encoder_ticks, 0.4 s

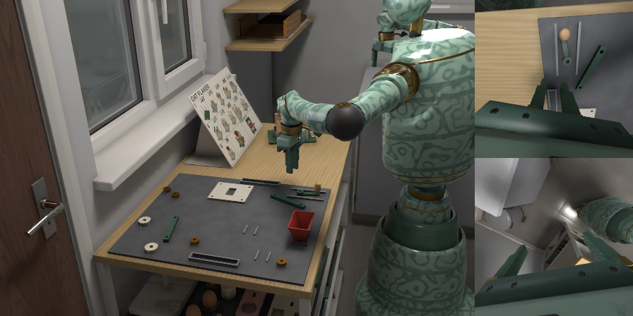R joints 116 101 -88 124 -131 132 -84, 323 -463 209, 1 1 -100, -86 50 0, 110. L joints 86 91 -86 132 114 -98 70, 341 386 87, -1 -1 -100, 2 100 -1, 26. Torso joints 266. Base. Camera -279 1610 772, 51 -75 -43, -84 -54 -5
3364,3193,1045,3463,555,3554,1097,110,3026,3082,1068,3547,3341,929,2846,26,266,0,0,2048

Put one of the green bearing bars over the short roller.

3364,3192,1045,3463,554,3554,1097,110,3026,3207,1003,3465,3298,1030,2526,26,266,0,0,2048
